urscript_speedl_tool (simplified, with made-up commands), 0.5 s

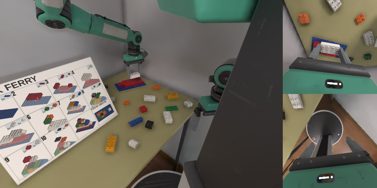R 250 383 362, 0 100 0, 99 0 12, 110. L -40 386 783, 0 100 -1, -86 -1 -51, 62. Base. Camera 491, 0 56 83, 100 -1 0

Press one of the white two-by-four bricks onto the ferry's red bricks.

right: speedl(in_tool([0.000, 0.002, 0.000, 0.00, 0.00, 0.00]), a=5)
right: rq_move(0)
left: speedl(in_tool([-0.127, -0.089, 0.080, 0.00, -0.01, 0.15]), a=5)
left: rq_move(145)
set_base([0.000, 0.000, 0.000])
